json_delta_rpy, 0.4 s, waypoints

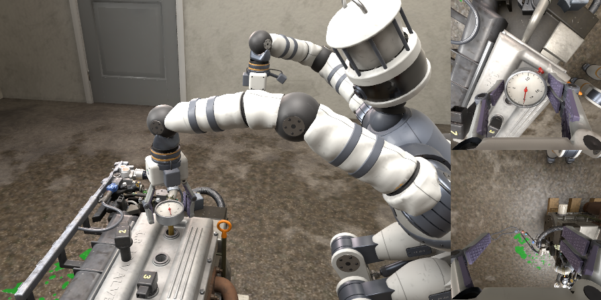R 440 -301 712, 0 0 -100, 0 100 0, 120. L 612 135 633, 0 0 -100, -85 -53 0, 79. Camera 397 816 1167, 11 -88 -46, -99 -13 1

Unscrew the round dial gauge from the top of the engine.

{"left": {"position": {"x": 0.7, "y": 0.2, "z": 0.4}, "rotation": {"roll": 0.0, "pitch": 0.1, "yaw": -56.5}}}
